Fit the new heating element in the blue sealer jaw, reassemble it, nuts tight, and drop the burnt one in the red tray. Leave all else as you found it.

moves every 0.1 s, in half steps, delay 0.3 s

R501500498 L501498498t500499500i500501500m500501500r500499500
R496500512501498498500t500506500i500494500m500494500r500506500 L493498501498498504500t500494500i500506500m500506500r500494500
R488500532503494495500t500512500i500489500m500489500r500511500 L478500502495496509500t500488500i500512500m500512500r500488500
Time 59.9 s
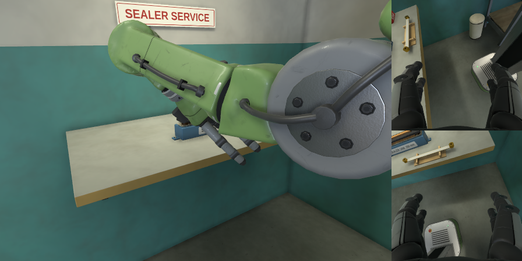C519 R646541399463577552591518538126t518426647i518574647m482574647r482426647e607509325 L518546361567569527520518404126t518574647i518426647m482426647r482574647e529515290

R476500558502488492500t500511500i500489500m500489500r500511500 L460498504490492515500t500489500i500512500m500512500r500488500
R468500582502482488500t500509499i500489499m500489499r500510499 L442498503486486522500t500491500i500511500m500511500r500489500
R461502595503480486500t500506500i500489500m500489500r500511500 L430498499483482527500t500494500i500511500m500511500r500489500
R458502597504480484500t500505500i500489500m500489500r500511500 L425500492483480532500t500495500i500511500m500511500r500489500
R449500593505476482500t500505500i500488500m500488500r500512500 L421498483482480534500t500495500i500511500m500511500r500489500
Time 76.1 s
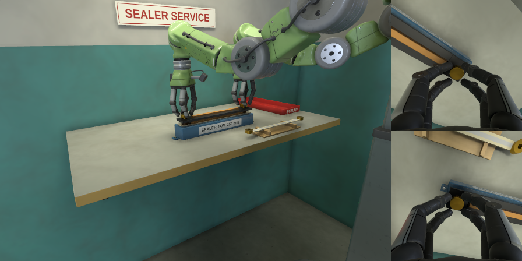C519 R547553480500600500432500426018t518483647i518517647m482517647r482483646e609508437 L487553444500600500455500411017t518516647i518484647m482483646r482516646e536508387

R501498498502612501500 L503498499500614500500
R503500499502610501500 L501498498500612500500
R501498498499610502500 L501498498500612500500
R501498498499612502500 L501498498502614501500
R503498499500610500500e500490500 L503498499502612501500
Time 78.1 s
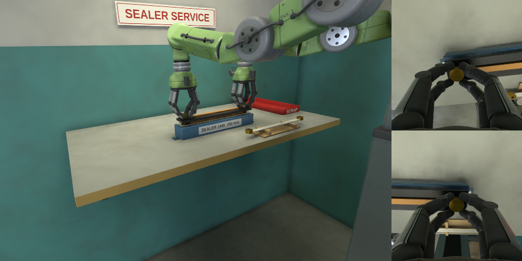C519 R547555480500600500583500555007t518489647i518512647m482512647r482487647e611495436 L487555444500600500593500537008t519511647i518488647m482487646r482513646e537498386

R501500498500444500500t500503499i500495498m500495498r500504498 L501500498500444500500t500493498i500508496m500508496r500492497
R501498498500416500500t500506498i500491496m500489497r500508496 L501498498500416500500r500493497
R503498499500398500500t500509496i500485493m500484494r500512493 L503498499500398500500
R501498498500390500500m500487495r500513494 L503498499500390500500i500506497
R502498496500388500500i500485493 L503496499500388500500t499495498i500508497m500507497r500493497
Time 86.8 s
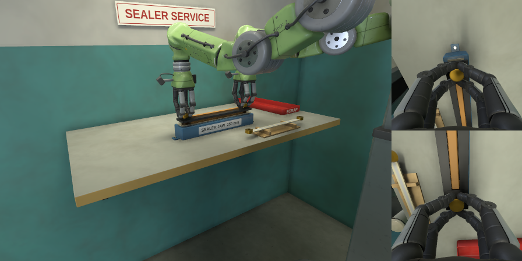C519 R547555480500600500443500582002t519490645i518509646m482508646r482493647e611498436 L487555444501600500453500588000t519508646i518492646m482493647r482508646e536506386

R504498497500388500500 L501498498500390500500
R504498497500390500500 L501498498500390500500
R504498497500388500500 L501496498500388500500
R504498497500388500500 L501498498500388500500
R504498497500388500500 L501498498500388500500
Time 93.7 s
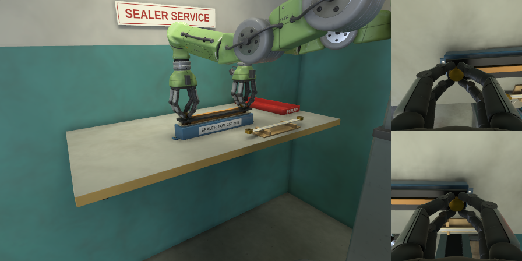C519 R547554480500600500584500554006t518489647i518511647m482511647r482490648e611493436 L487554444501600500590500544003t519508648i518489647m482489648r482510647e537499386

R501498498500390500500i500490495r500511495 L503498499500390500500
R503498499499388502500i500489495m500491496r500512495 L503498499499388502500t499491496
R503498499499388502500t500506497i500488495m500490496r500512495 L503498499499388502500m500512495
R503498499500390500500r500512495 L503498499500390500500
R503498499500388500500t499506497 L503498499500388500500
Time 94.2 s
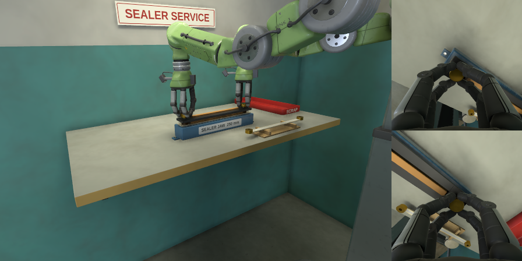C519 R547554480501600500523500597001t519491646i518509647m482509646r482491647e611496436 L487554444501600500534500594000t519506647i518492646m482491647r482508646e537503386

R504498497500388500500i500488494 L503498499500388500500
R503498499500388500500 L503498499500388500500
R503498499500388500500 L503498499500388500500
R503498499500388500500 L503498499500390500500
R504498497500388500500 L503498499500390500500
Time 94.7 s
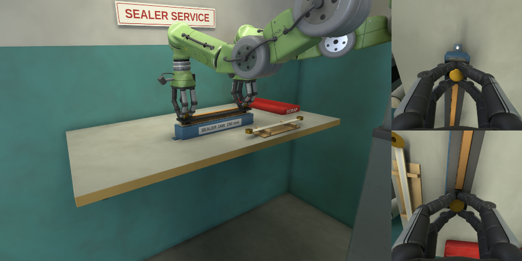C519 R547554480500600500428500569001t519492646i518509647m482508646r482492646e611500436 L487554444500600500437500577000t519506647i518492646m482491647r482508646e536508387

R504498497500388500500 L503496499500388500500
R503498499500388500500 L503496499500388500500
R503496499500390500500 L503498499500388500500
R503498499500390500500 L503498499500388500500e498502504
R503498499500388500500 L503496499500390500500
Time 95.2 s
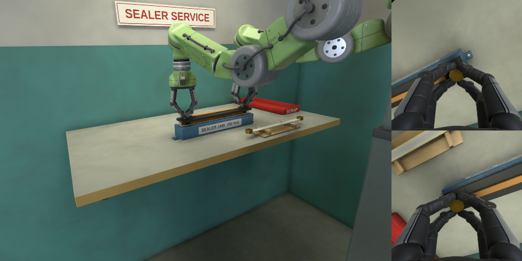C519 R547554480500600500401500484001t519492646i518508646m482508646r482492646e611504437 L487554444500600500400500496000t519506647i518492646m482491647r482508646e535513388

R504498497500388500500 L503498499500390500500e499494502
R503498499500388500500 L502498501500388500500
R503498499500390500500 L503498499500388500500e498496504
R503498499500388500500 L503496499500388500500
R503496499500388500500 L503498499500388500500e498498504
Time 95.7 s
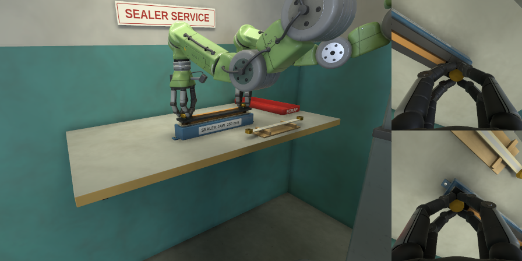C519 R547554480500600500473500404001t519492646i518508646m482508646r482492647e610508437 L487554444500600500461500408000t519506647i518492646m482491647r482508646e535515388

R503496499500388500500 L503498499500388500500
R503498499500390500500 L503496499500390500500e499496502
R503498499502390501500 L503498499500390500500
R503496499502392501500 L503498499499392502500
R503498499500408500500 L503498499499408502500
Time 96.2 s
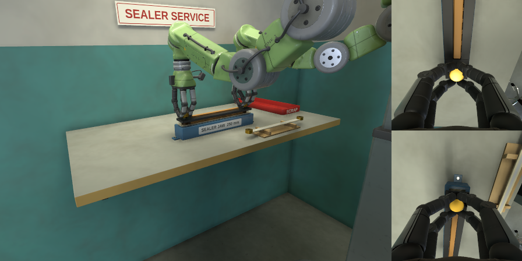C519 R547554480500600500569500427001t519492646i518508646m482508646r482492647e609511438 L487554444500600500559500420000t519506647i518492646m482491647r482508646e535515389

R503498499500430500500 L503498499500430500500
R503498499500462500500t499505498i500490496m500492496r500510495 L503498499500462500500
Rm500491496r500511495
hold
hold
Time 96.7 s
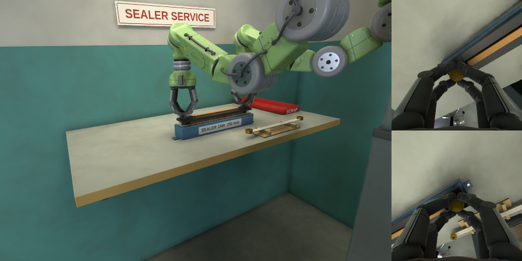C519 R547554480500600500600500501001t519492646i518508646m482508646r482492647e609514438 L487554444500600499599500489000t519506647i518492646m482491647r482508646e534517389

R503496499t500503499i500495498m500496498r500506498 L503496499t499494497i500509496m500510495r500490496
R503494499t500501500i500499500m500499500r500501500 L503492499t499501498i500502498m500503497r500498498
R503492499t500499500i500501500m500501500r500499500 Lt499508500i500494500m500495500r500506500
R503490499t500498500i500501500m500501500r500499500 L503490499t499510500i500492500m500492500r500508500
R503490499t500498499i500502499m500502499r500498499 L503488499t499510500i500491500m500492500r500508500
R503492499500504500500t500497499i500502499m500502499r500498499 L503494499502504501500m500493500r500507500
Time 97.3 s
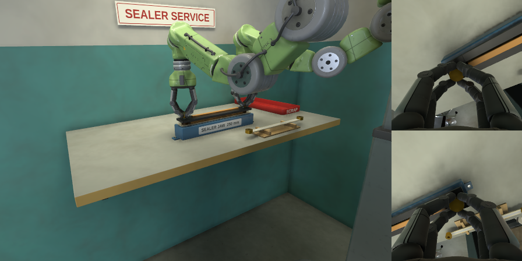C519 R547554480500600500599500512002t519491646i518509647m482509646r482491647e608514438 L487554444500600499600500499000t519507647i518491646m482491647r482509646e534517389

R503498499500528500500t500494500i500506499m500506500r500493499e496508503 L503498499500528500500t500501500i500498500m500498500r500502500
R503500499500556500500i500506500r500492500 L501498498500556500500
R503500499500582500500r500495500e500502500 L501500498500582500500e503482495
R501498498500600500500i500502500 L501500498500600500500m500501500
R501498498500610500500 L503498499500610500500
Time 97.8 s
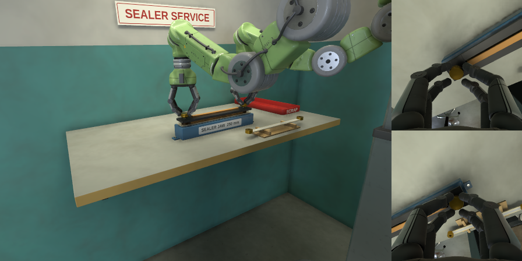C519 R547553480500600500600500503010t519486646i518513646m482512646r482488646e608514438 L487552444500600500600500491020t518518646i518482646m482482646r482518646e534516389

R504500497500612500500 L504498497500612500500
R503500499500610500500 L504498497500610500500
R503498499500610500500 L503498499500610500500
R503498499500612500500 L502498501500612500500
R503500499500612500500 L501498498500612500500
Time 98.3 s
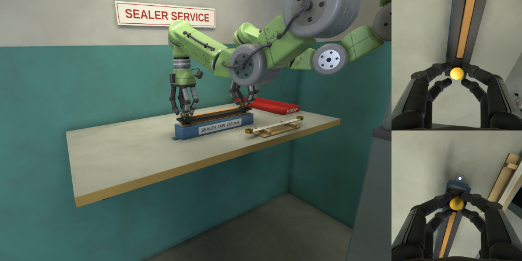C519 R547553480500600500564500424018t519483646i518517646m482517646r482483646e609512438 L487552444500600500554500416018t518517646i518483646m482483646r482517646e535512388

R501498498500610500500 L501498498500610500500
R501498498500610500500 L503498499500610500500
R503498499500610500500 L503498499500612500500
R503498499500610500500 L503498499500612500500
R503498499500610500500 L501498498502610501500
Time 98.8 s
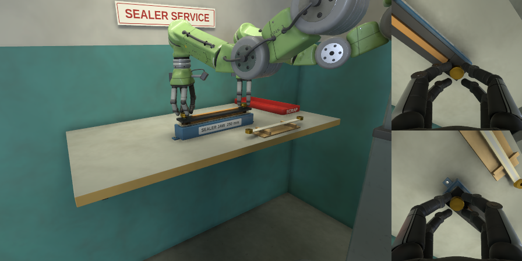C519 R547553480500600500468500405018t519483646i518517646m482517646r482483646e610507437 L487552444500600500456500410018t518517646i518483646m482483646r482517646e536507387

R501500498500612500500 L501498498502612501500
R503500499500612500500 L501500498500612500500
R503498499500610500500 L503498499500610500500
R503498499502610501500 L503498499500610500500
R501498498500610500500 L503498499500612500500
